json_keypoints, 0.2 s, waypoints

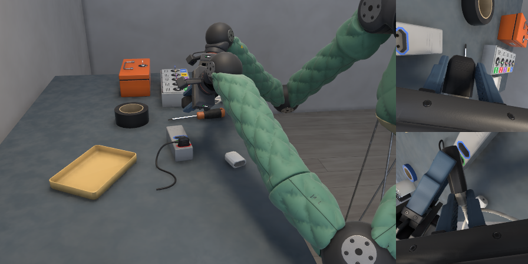R 594 -333 144, 41 56 -72, -46 -56 -69, 15. L 643 -346 135, 26 -72 -65, -20 -69 69, 41. Camera 908 592 528, -27 -85 -45, -95 30 0
{"right": {"points": [544.9, -399.8, 230.1, 601.7, -323.0, 155.5, 585.8, -342.3, 131.6]}, "left": {"points": [612.1, -259.8, 212.3, 636.5, -367.3, 156.0, 648.9, -324.9, 113.7]}}

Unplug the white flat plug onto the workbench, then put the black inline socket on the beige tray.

{"right": {"points": [544.7, -399.8, 230.3, 598.3, -327.1, 150.6, 589.1, -338.3, 136.8]}, "left": {"points": [612.1, -259.8, 212.4, 637.5, -363.9, 152.6, 647.9, -328.4, 117.1]}}
